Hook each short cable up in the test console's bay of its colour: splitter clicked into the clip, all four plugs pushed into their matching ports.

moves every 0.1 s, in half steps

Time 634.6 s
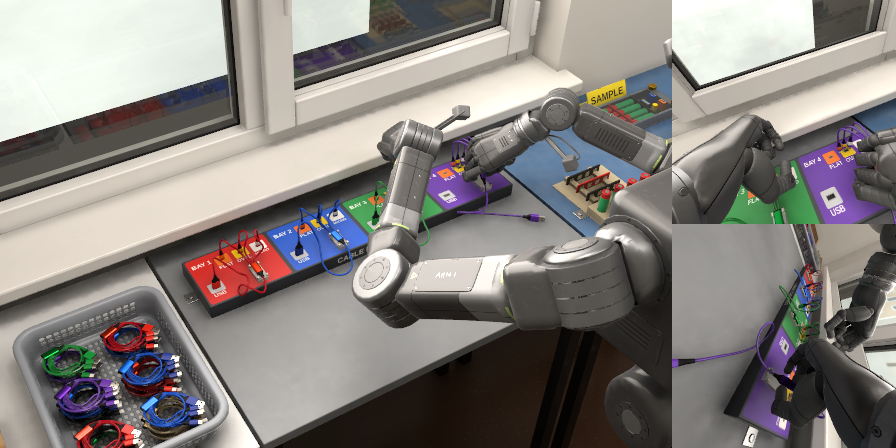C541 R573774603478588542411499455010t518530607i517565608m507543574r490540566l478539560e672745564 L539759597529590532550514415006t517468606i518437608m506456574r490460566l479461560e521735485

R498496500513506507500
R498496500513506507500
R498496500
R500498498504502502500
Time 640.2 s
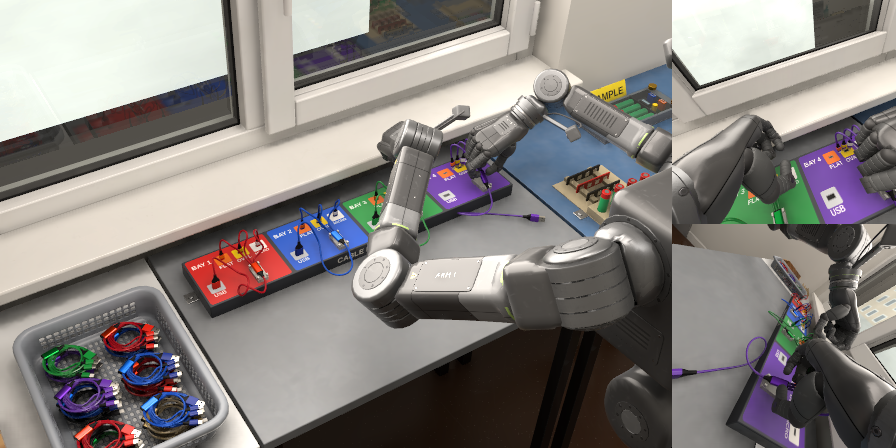C541 R573772601473596504418479447007t518531607i518563608m506543575r490540566l478539559e663741567 L539759597529590532550514415006t517468606i518437608m506456574r490460566l479461560e521735485

R505494491
R507492487
R509494487
R507498489
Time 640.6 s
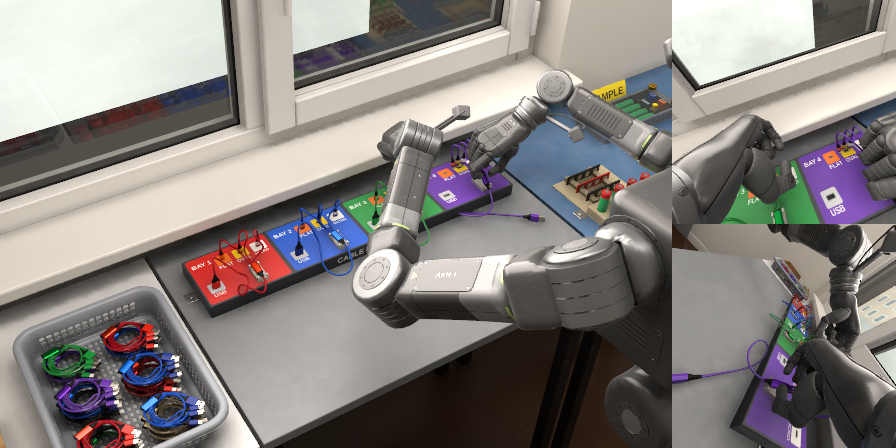C541 R575771599474596504418480447007t518531607i518563608m506543575r490540566l478539559e665742566 L539759597529590532550514415006t517468606i518437608m506456574r490460566l479461560e521735485

R503498492
R502498496
hold
hold
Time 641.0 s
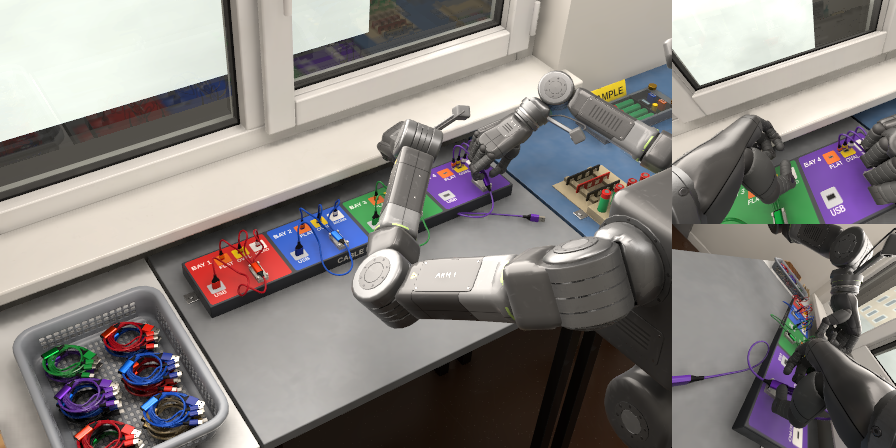C541 R575772598473596504418480447007t518531607i518563608m506543575r490540566l478539559e665742566 L539759597529590532550514415006t517468606i518437608m506456574r490460566l479461560e521735485

Rt500505500i500495500
hold
Ri501495500
Ri501495500
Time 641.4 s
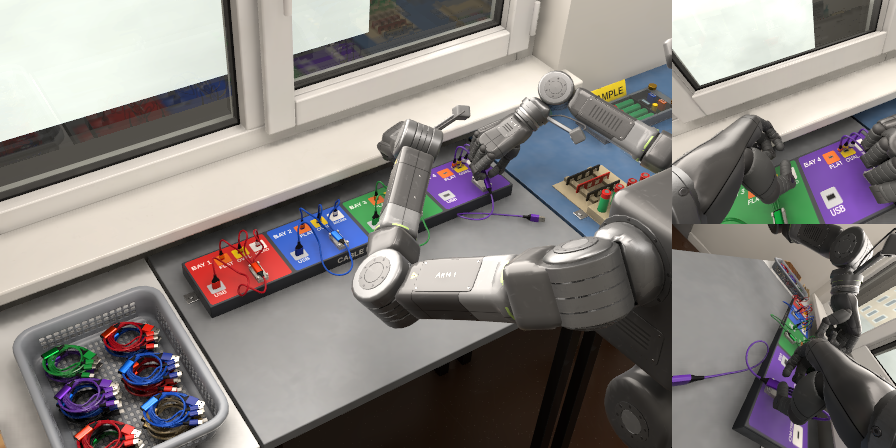C541 R575772598474596504418480447000t518536607i519559608m506543574r490540566l478539559e665742566 L539759597529590532550514415006t517468606i518437608m506456574r490460566l479461560e521735485

Ri501495500
Rt500501500i500495500
Rt500502500i500495500
Rt500503500
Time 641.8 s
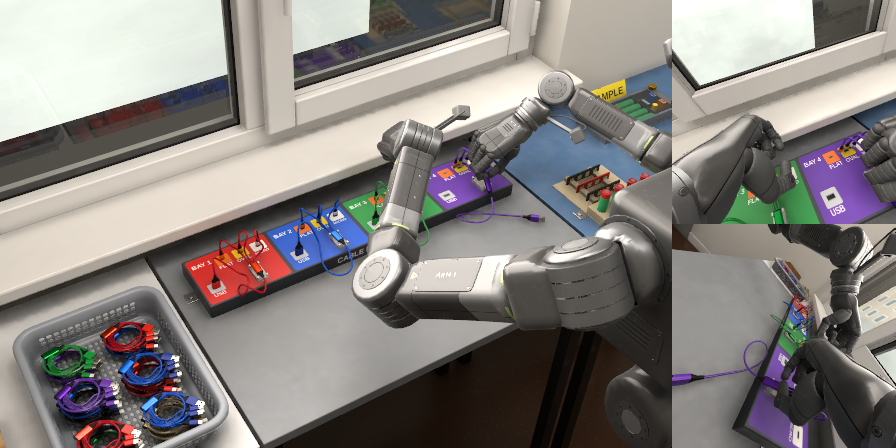C541 R575772598474596504418480447000t518537607i519553609m506543574r490540566l478539559e665742566 L539759597529590532550514415006t517468606i518437608m506456574r490460566l479461560e521735485

Rt500504499i500497499
Rt500504500
R500500498t500504500
R500502498t501505497i502493496m500501499r500500499
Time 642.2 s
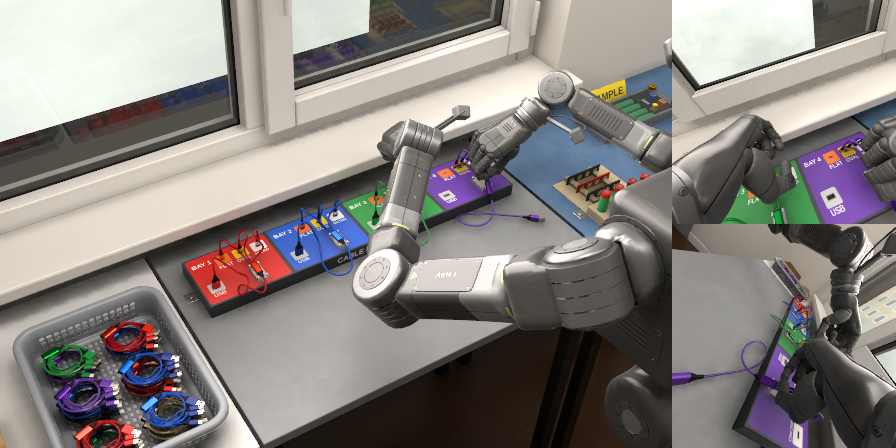C541 R575772598473596504418480447000t518541607i519552608m506543574r490540566l478539559e665742566 L539759597529590532550514415006t517468606i518437608m506456574r490460566l479461560e521735485

R500504500t500503497i501495497m501500497r500500497l501501497
R498506502t500501498i500497498
R498504502m500500497r500500497
R496502502496500498500i500497498m500500497r500500497l500500498
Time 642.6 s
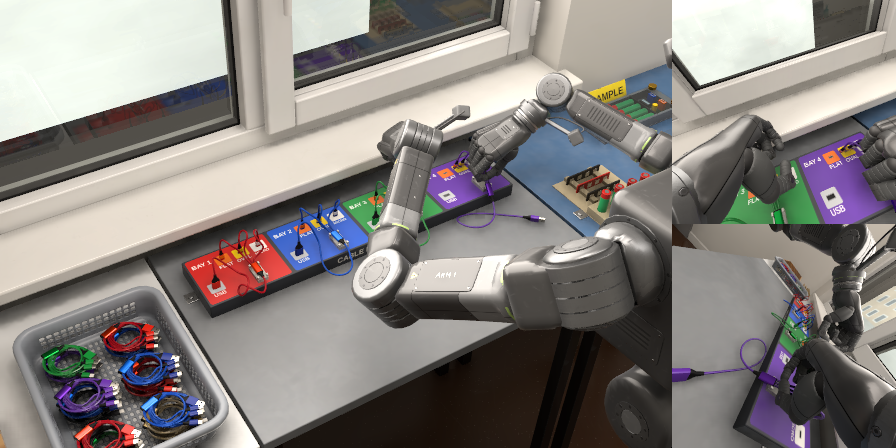C541 R574773599474596504418479447000t517540606i519551608m506543571r490540563l479540556e664742566 L539759597529590532550514415006t517468606i518437608m506456574r490460566l479461560e521735485

R496502504493500495500t502511494i503489493r500501498
R497504506491500495500t504521485i505480484m500500497r500501498
R497504506491500495500t505527478i506476477m500500497r500501498l500501498
R497506506491500495500m500500497r500500497
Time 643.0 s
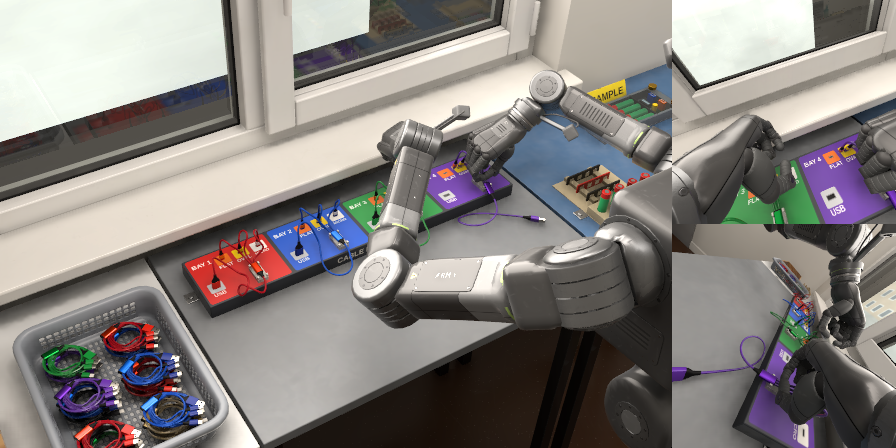C541 R574774600477597497417479448000t518541606i520550607m507543567r490541560l478541554e661740567 L539759597529590532550514415006t517468606i518437608m506456574r490460566l479461560e521735485

R498504504493500495500m500500497r500501497l500501498
R500506502496500496500t505527477i506476477m500500497l500501498
R500504502496502498500m500501498r500501498
R500504500m500501498
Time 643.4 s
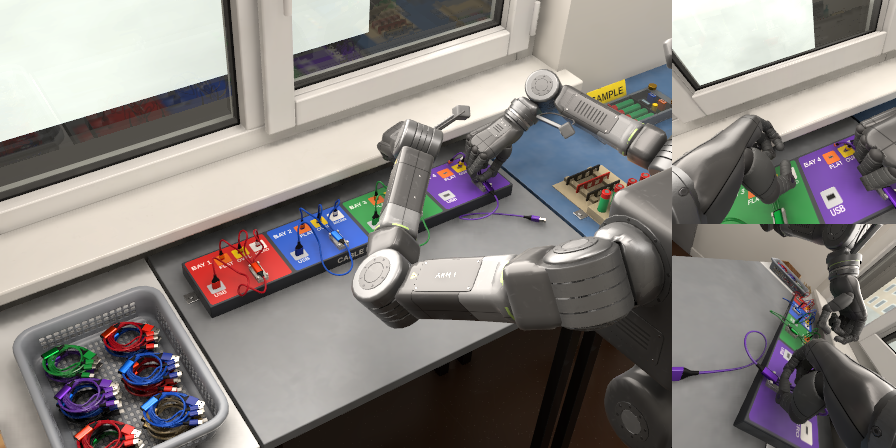C541 R573776601479598494416479449000t518541606i520550607m507544564r490542557l478542552e658738567 L539759597529590532550514415006t517468606i518437608m506456574r490460566l479461560e521735485

R500502500500500500500i506475476r499501498l500500499
R500500498m500501499
hold
Rr500501500
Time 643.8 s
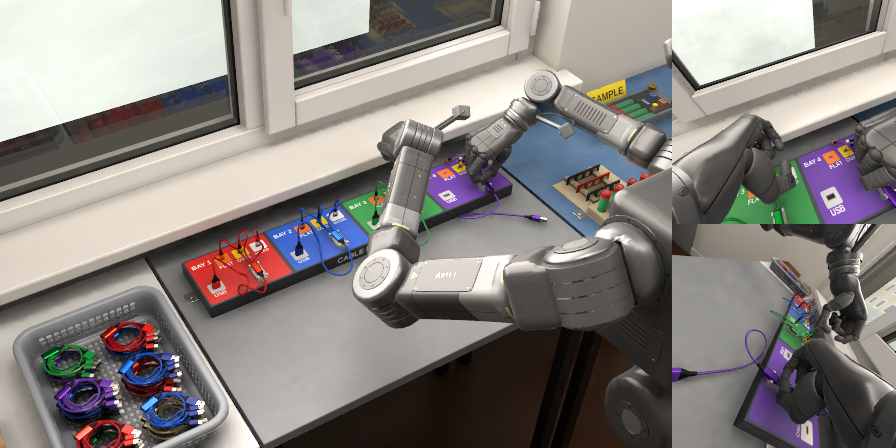C541 R573776601479598494416479449000t518541606i520550607m507545563r490542556l478542551e658738567 L539759597529590532550514415006t517468606i518437608m506456574r490460566l479461560e521735485

hold
hold
hold
hold
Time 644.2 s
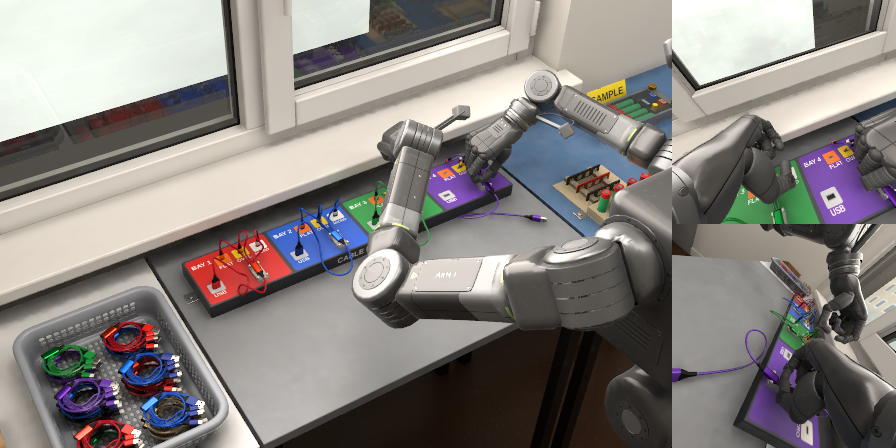C541 R573776601479598494416479449000t518541606i520550607m507545563r490543556l478542551e658738567 L539759597529590532550514415006t517468606i518437608m506456574r490460566l479461560e521735485

hold
hold
hold
hold
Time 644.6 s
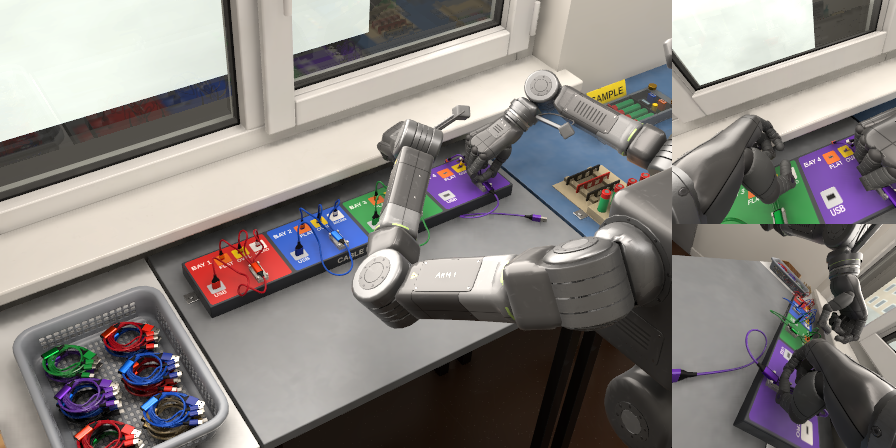C541 R573776601479598494416479449000t518541606i520550607m507545563r490543556l478542551e658738567 L539759597529590532550514415006t517468606i518437608m506456574r490460566l479461560e521735485

hold
hold
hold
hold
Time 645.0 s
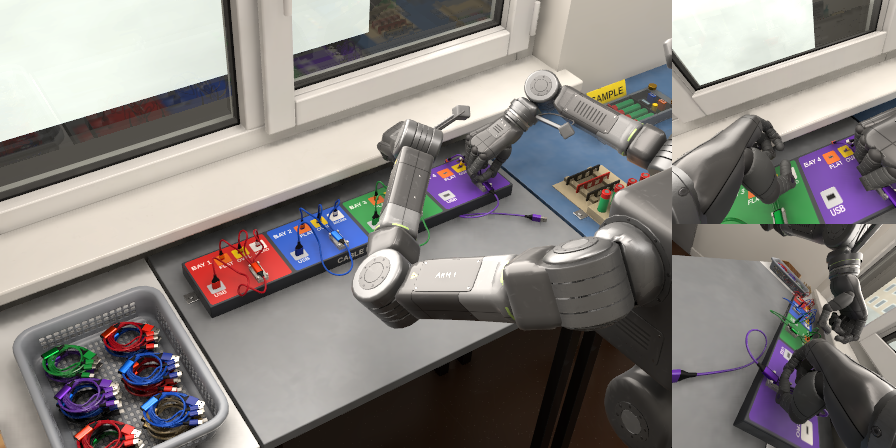C541 R573776601479598494416479449000t517541606i520550607m507545563r490543556l478542551e658738567 L539759597529590532550514415006t517468606i518437608m506456574r490460566l479461560e521735485

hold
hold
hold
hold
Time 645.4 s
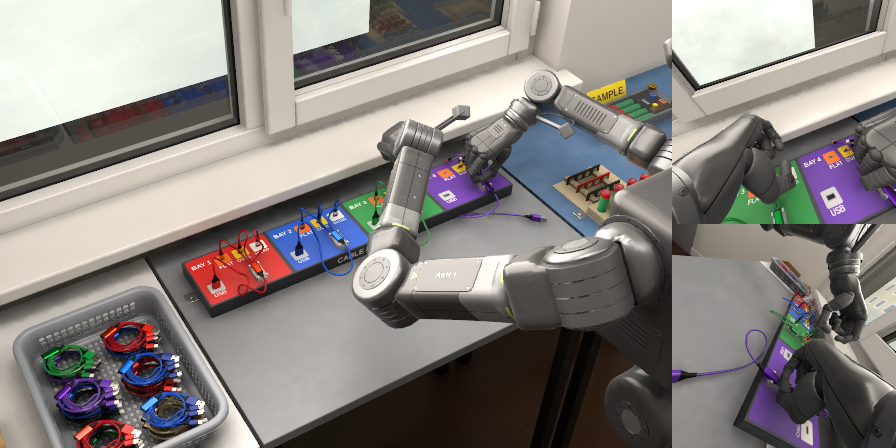C541 R573776601479598494416479449000t518541606i520550607m507545563r490543556l478542551e658738567 L539759597529590532550514415006t517468606i518437608m506456574r490460566l479461560e521735485

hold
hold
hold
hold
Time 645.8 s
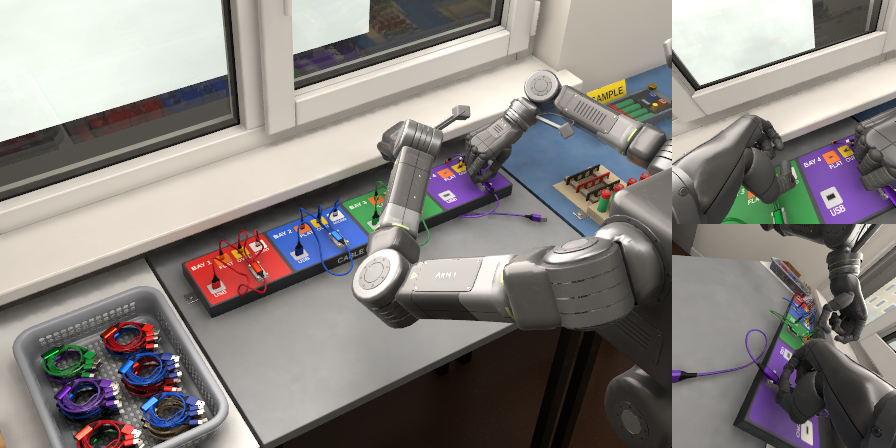C541 R573776601479598494416479449000t518541606i520550607m507545563r490543556l478542551e658738567 L539759597529590532550514415006t517468606i518437608m506456574r490460566l479461560e521735485

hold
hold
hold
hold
